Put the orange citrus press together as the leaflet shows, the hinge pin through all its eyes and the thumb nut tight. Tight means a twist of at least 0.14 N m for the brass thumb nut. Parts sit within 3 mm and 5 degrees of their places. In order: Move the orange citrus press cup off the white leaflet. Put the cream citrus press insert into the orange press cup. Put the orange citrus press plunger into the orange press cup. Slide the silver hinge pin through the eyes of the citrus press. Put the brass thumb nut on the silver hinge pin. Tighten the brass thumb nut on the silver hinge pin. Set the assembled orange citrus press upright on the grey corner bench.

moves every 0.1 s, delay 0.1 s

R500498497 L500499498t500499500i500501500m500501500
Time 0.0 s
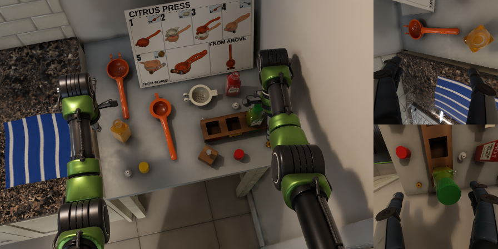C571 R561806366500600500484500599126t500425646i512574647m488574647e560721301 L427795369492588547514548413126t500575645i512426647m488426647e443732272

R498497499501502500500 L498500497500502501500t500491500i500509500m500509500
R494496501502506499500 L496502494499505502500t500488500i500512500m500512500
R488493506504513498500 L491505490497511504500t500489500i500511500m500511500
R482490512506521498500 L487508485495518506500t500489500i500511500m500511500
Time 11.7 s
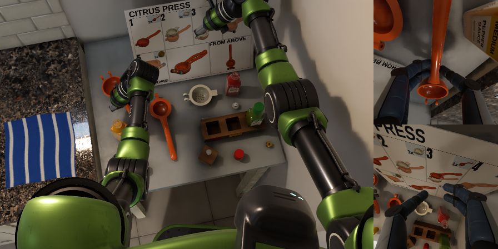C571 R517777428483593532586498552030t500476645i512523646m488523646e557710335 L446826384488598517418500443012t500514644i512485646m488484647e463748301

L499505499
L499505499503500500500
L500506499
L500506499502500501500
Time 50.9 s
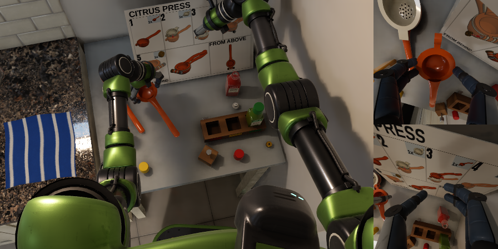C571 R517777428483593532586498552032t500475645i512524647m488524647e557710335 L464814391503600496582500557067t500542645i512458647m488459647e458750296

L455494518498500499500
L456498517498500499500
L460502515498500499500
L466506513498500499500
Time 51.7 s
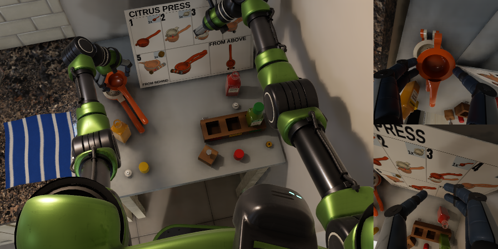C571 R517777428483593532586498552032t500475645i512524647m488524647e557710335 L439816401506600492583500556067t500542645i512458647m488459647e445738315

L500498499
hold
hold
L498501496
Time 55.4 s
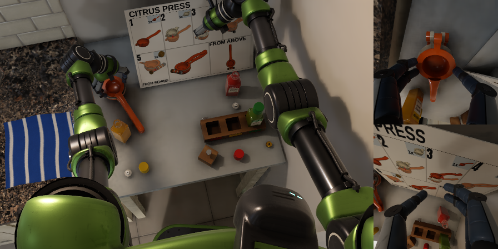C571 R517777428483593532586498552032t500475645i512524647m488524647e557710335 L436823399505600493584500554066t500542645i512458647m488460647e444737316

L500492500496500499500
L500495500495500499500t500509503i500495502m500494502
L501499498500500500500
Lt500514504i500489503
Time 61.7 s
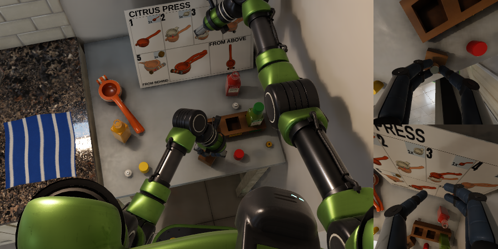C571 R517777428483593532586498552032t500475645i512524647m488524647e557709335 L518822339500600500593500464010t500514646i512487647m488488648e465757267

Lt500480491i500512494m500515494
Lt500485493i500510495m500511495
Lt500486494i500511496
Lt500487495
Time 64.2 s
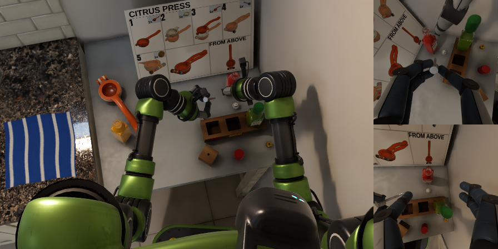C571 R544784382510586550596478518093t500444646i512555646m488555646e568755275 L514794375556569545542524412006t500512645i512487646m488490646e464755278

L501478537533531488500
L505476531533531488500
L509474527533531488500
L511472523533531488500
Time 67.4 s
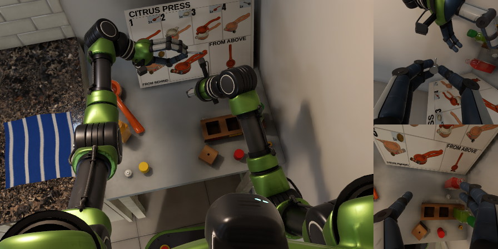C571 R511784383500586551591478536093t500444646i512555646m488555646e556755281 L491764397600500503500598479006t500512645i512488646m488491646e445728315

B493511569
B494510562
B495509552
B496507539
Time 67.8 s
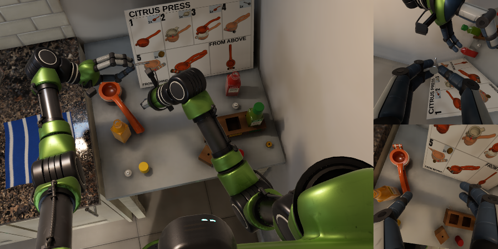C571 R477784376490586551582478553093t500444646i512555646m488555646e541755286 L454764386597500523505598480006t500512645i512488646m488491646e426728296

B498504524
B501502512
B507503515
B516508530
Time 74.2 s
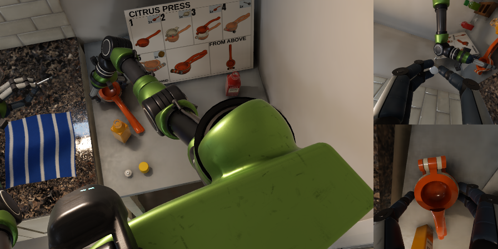C571 R432830397500600500581500559078t500452646i512547646m488546646e488735341 L390764371585500553511598483006t500512645i512488645m488491646e392728277

Rt500500499i500499500m500498500
Rt500511499i500490500m500492500
Rt500523496i500480498m500483498
Rt500533493i500473496m500475496
hold
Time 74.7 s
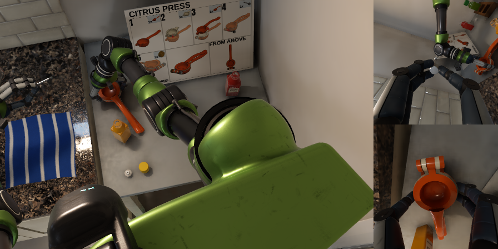C571 R432830397500600500581500559071t500456645i512545647m488543647e488735341 L390764371585500553511598483006t500512645i512488645m488491646e392728276

Rt500532493i500471496m500473496
R501498498i500471495m500473495
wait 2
R501496498
R501493498
R501488498
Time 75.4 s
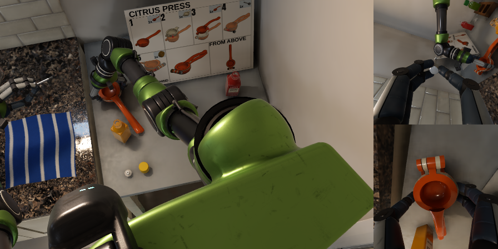C571 R432830396500600500581500559070t500457645i512545646m488543646e488735341 L390764371585500553511598483006t500512645i512488645m488491646e392728276

R501483499
R501474499500499500500
R502466498
R504456496500497498500
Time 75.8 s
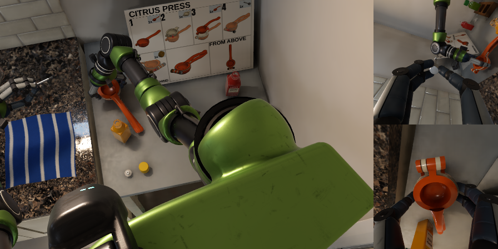C571 R432823396500600500580500559070t500457645i512545646m488543646e490738338 L390764371585500553511598483006t500512645i512488645m488491646e392728276

R506450494499495497500
R506445490499494496500
R505443486498494495500
R501443480498495496500
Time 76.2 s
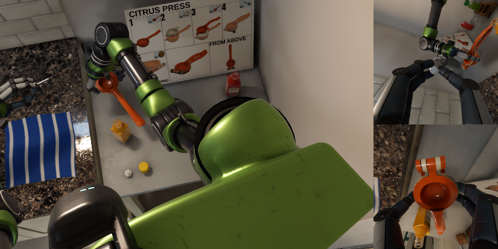C571 R434806394503600500577498564070t500457645i512545646m488542646e493742333 L391764371585500553511598483006t500512645i512488645m488491646e392728276

R497444475498497497500
R490446470498500499500
R485449466499503500500
R479451465500506501500
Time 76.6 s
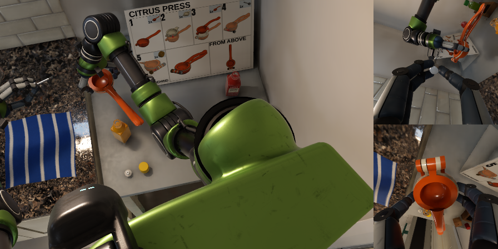C571 R432787386505600499575497566070t500457645i512545646m488542646e493744329 L390764371585500553511598483006t500512645i512488645m488491646e392728277

R475454466500508502500
R473458470500509503500
R472463475500509503500
R476471483501507503500
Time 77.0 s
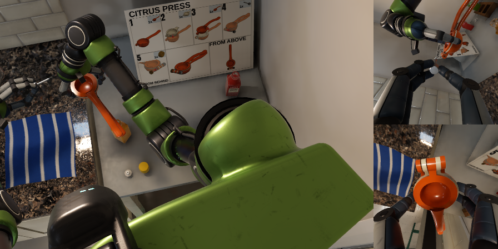C571 R425774376503600499580498560070t500457645i512545646m488542646e491745324 L390764371585500553511598483006t500512645i512488645m488491646e392728277

R482479489501505502500
R491488494500503501500
hold
R500497499
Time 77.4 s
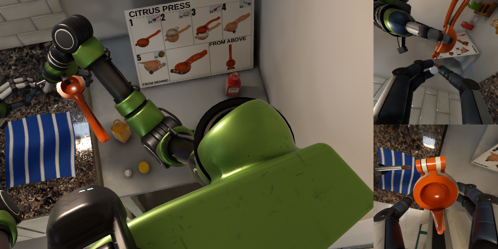C571 R417765371500600500585500553070t500457645i512545646m488542646e488744324 L390764371585500553511598483006t500512645i512488645m488491646e392728277

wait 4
R501499499
hold
R501500499
hold
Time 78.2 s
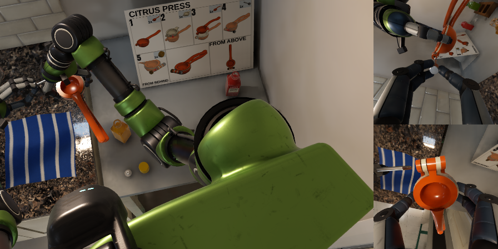C571 R417765371500600500585500553070t500457645i512545646m488542646e488744324 L390764371585500553511598483006t500512645i512488645m488491646e392728277

R501499499
hold
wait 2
L503499498501498499500
L504499498501497499500
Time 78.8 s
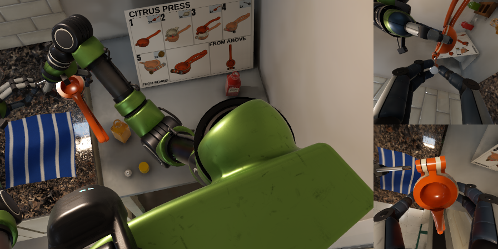C571 R417766371500600500585500553070t500457645i512545646m488542646e488744324 L390764371585500553511598483006t500512645i512488645m488491646e392728277

L506499498501495498500
L506498499502495498500
L507498499502495498500
L507498500
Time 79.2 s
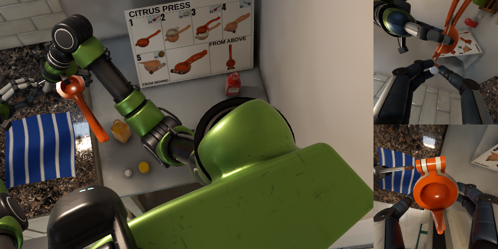C571 R417766371500600500585500553070t500457645i512545646m488542646e488744324 L392764371582497557514598485006t500512645i512488645m488491646e395732273

L507499501500498499500
L506499502
L506499503
L507499503
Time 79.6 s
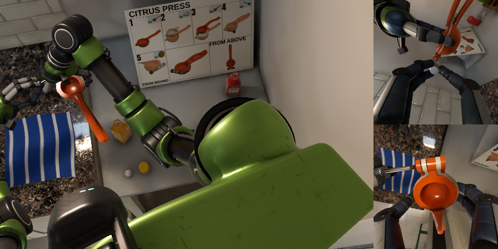C571 R417766371500600500585500553070t500457645i512545646m488542646e488744324 L394764372580496559515598486006t500512645i512488645m488491646e397734272

L507499503
L507499502
L506499502
L506499502
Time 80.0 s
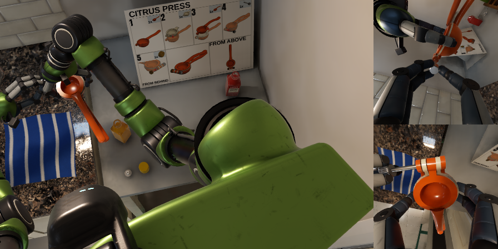C571 R417766371500600500585500553070t500457645i512545646m488542646e488744324 L396764373580496559515598486006t500512645i512488645m488491646e398734273

L507499502
L507498502
L507499503
L506499503
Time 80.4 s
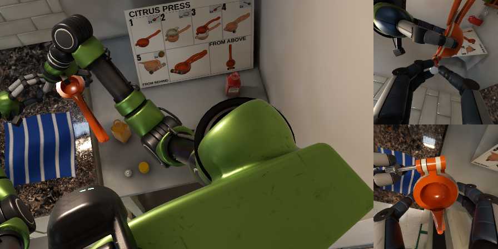C571 R417766371500600500585500553070t500457645i512545646m488542647e488744324 L398764375580496559515598486006t500512645i512488645m488491646e398734273

L506499503
L506498502
L507498502
L507499502
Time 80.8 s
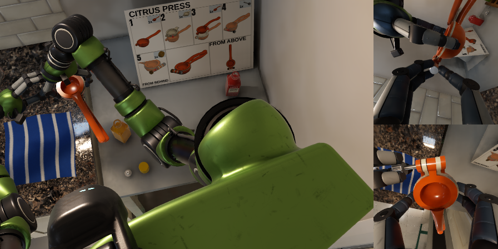C571 R417766371500600500585500553070t500457645i512545646m488542646e488744324 L399764376580496559515598486006t500512645i512488645m488491646e399734274

L507499502
L507499502
L506499503
L506499502
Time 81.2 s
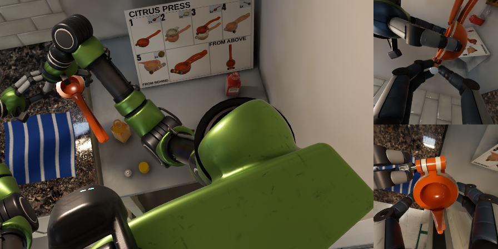C571 R417766371500600500585500553070t500457645i512545646m488542647e488744324 L402764377580496559515598486006t500512645i512488645m488491646e400734274

L505499502
L504499501
hold
hold
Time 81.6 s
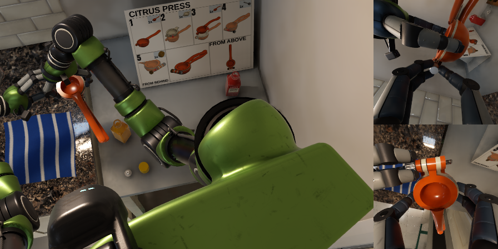C571 R417766371500600500585500553070t500457645i512545646m488542646e488744324 L403764379580496559515598486006t500512645i512488645m488491646e401734275

hold
hold
hold
L501498498
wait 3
R501496499501501501500t500529495i500474496m500476495 L502495499502501501500
R502493500503502502500t500528496m500477496 L502492500504501503500
R503489501506503505500t500527496i500476497m500478496 L503485501506502505500
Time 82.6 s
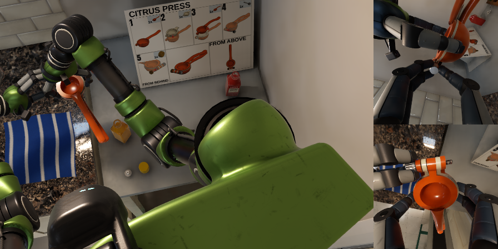C571 R417765371499600500585500553070t500456645i512545646m488542646e488744324 L403763379581496559515598487006t500512645i512488645m488491646e401734275

R504486501509503507500t500526496m500479496 L504480502509503507500
R504482502512504509500t500526496i500477497 L506473504512505509500
R504477503514505511500t500525496i500478497m500480496 L507469505515506511500
R504474504516506512500 L508464506516506513500
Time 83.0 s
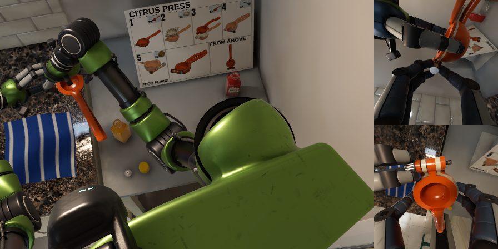C571 R418760373491599512587502549070t500456645i512544646m488542646e491747321 L404756380583497555505600498006t500512645i512488645m488491646e401734275

R504472505517507513500 L508462506517506514500
R504472506518507514500 L508460507518507514500
R504471507518507514500 L508460507518507513500
R503471507518507514500 L508460507518507513500
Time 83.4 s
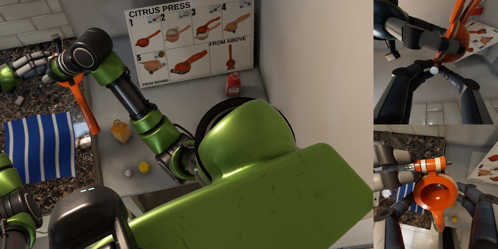C571 R419751376477591533590507543070t500456645i512544646m488542646e496750315 L407743382588501548489598518006t500512645i512488645m488491646e402733277

R503471508518507514500 L508460507518507514500
R502470508518507514500 L508460506518507514500
R502470509518507514500 L508460506518507514500
R502471510518507514500 L508461506518506513500
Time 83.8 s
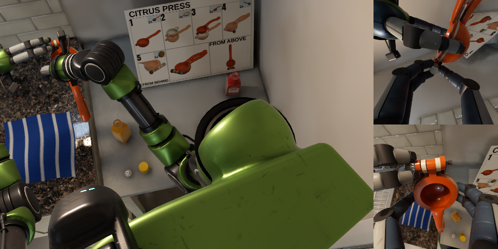C571 R419742379467579552592513538070t500456645i512544646m488542646e502753308 L409731385591506541477590538006t500512645i512488645m488491646e402731280

R502472510518507514500 L508463506518507514500
R502475511518507514500 L509466506518507514500
R501479511518507514500 L509471506518507514500
R501484511517506513500 L509477506518506513500
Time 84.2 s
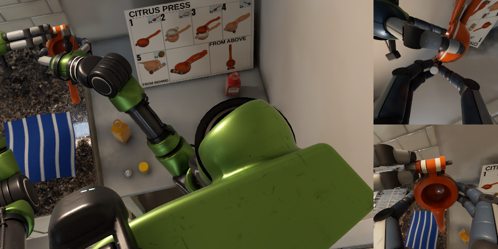C571 R419731384460557572592522533070t500456645i512544646m488542646e507755303 L412717388593514535466572560006t500512645i512488645m488491646e403727284

R501489511516506513500 L508482505517506512500
R501493509515505511500t500524497m500481497 L507488504515505511500t500487495i500514494m500511495
R501496508513505510500 L506492503512505509500t500488496i500513494m500510496
R501498505509504507500 L505495501509503507500
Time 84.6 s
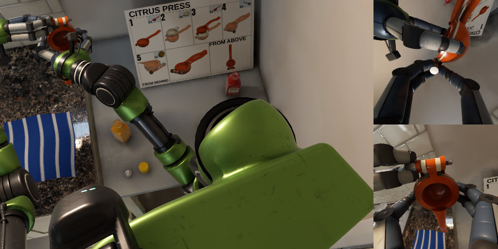C571 R420727389459536584590529532070t500456645i512545646m488542646e513756297 L415712390592521532462553575005t500512645i512488645m488491646e403725286

R501499504506503505500 L504497500506502504500
L502498499504501502500
R500499500502500501500
hold
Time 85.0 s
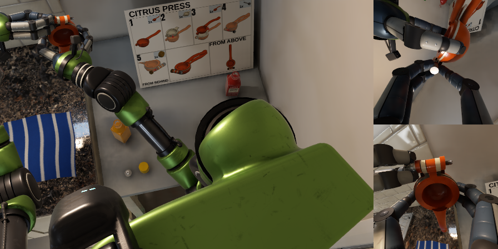C571 R420727390460527588590532531070t500456645i512544646m488542646e515757295 L416711391592524531461546580006t500513645i512489645m488491646e404725287

hold
L501499498
Lt500485494i500514494m500512495
Lt500483492i500516493m500514494
Lt500482491i500516492
Lm500514493
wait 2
Rt500512499i500489499m500490499
Rt500501500i500500501m500500501
Rt500498500i500501500m500502500
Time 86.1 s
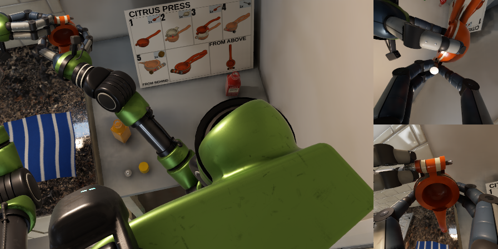C571 R420727390460527588589532531071t500456645i512545646m488542646e515757295 L416711391592524531461545580005t500512645i512489645m488491646e404725287

Rt500497500i500502500m500502500
Rt500496500i500503500m500503500
R501500498t500492500i500507500m500508500
Rt500490500i500511500m500513499 Lt500480490i500518491m500516492
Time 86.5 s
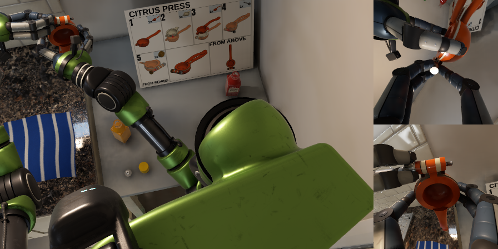C571 R420727390460527588589532531077t500453645i512548646m488546647e515757295 L416711391592524531461545580005t500512645i512489645m488491646e404725287

Ri500507500m500510499 Lt500477488i500520490m500518491
Rm500505500 Lt500475486i500522488m500520489
hold
R500499499
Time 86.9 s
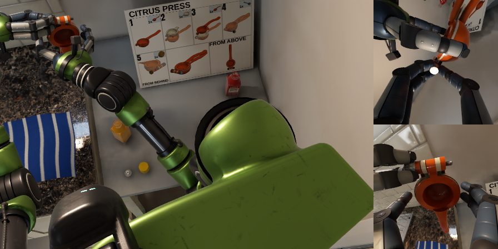C571 R420727390460527588589532531095t500444645i512556646m488556646e515757295 L416712391592524531461545580005t500512645i512489645m488492646e404725287

Rm500499500
hold
hold
R501499497
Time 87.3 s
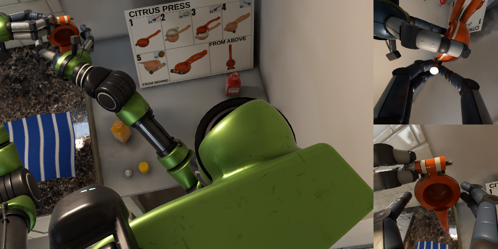C571 R420727390460527588589532531096t500443645i512556646m488556647e515757295 L416711391592524531461545580004t500512644i512489645m488492646e404725287

R502498495
R504497491
R506495485
R510493478
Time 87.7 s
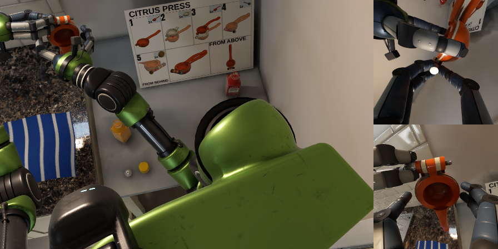C571 R420727389460527588589532531096t500443645i512556646m488556647e516757294 L416711391592524531461545580004t500512644i512489645m488492646e404725287

R512490471
R513490471
R511492475
R508495483
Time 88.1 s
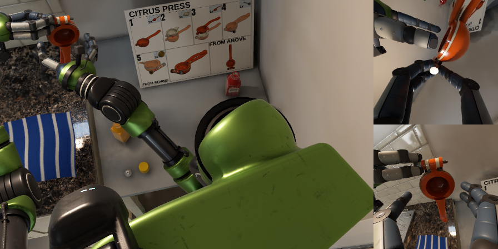C571 R424724381460527587589532531096t500443645i512556646m488556647e521757290 L416711391592524531461545580004t500512644i512489645m488492646e404725287

R504497491
hold
hold
hold
